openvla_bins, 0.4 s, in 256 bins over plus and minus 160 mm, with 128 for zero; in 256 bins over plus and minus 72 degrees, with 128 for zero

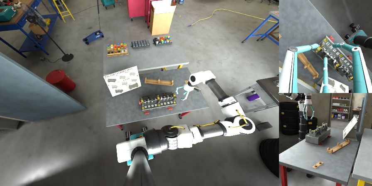R 416 21 928, 0 46 89, -90 39 -20, 60, tips 0 -36 199, 32 18 199, -31 18 199. Base. Camera 1135, -1 -46 -89

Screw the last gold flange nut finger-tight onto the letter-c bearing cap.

done
